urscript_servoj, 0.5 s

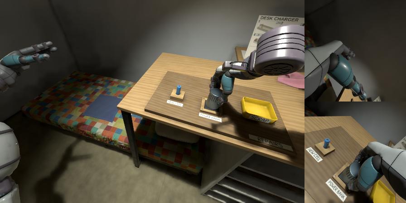R joints 3 110 30 134 -117 63 -101, 621 -327 97, -1 1 -100, 98 -19 -1, 62, tips 22 17 153, 29 99 155, 6 99 154. L joints 56 22 20 112 77 -57 65, 776 322 247, 33 -93 17, -94 -33 7, 119, tips 21 14 152, 30 -130 154, 6 -130 154. Torso joints 281. Base. Camera 259 -11 435, 72 -9 -69, -12 -99 0
servoj([0.0604, 1.9285, 0.5287, 2.3452, -2.0449, 1.0968, -1.7711]) # right
rq_move(123) # right
set_thumb([0.022, 0.017, 0.153]) # right
set_index([0.029, 0.099, 0.155]) # right
set_middle([0.006, 0.099, 0.154]) # right
servoj([0.9852, 0.3920, 0.3433, 1.9609, 1.3353, -0.9995, 1.1307]) # left
rq_move(0) # left
set_thumb([0.021, 0.014, 0.152]) # left
set_index([0.030, -0.130, 0.154]) # left
set_middle([0.006, -0.130, 0.154]) # left
set_torso([0.281])
set_base([0.000, 0.000, 0.0000])

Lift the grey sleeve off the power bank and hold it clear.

servoj([-0.1132, 2.2666, 0.6583, 2.2430, -1.7579, 1.5517, -0.7763]) # right
rq_move(122) # right
servoj([0.9845, 0.3916, 0.3431, 1.9607, 1.3355, -0.9994, 1.1296]) # left
